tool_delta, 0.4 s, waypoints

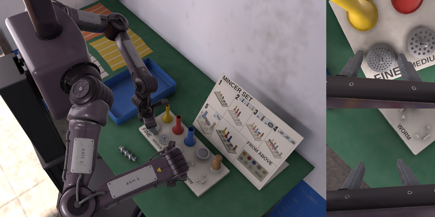R 13 1105 496, -1 98 21, 100 0 3, 60. L -56 1232 818, 20 98 4, 20 0 -98, 65. Base. Camera 1267, -1 80 60, 100 1 0

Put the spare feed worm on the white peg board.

R500500500 L499496450500500501500 B500500500
